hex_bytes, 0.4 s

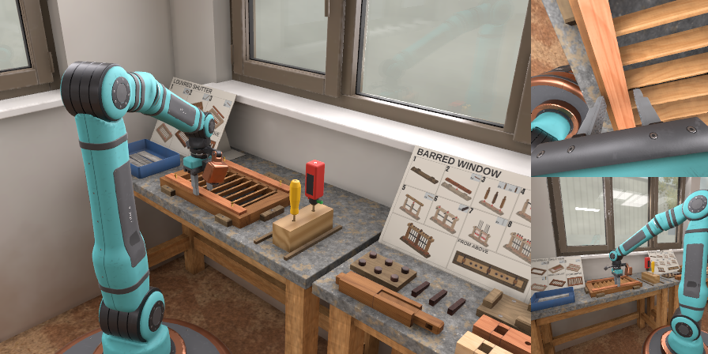R -213 742 1544, 0 100 0, 71 0 70, 46. Camera 797, 0 41 91, 100 1 0

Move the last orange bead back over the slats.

7FAB7F7158008008008DF
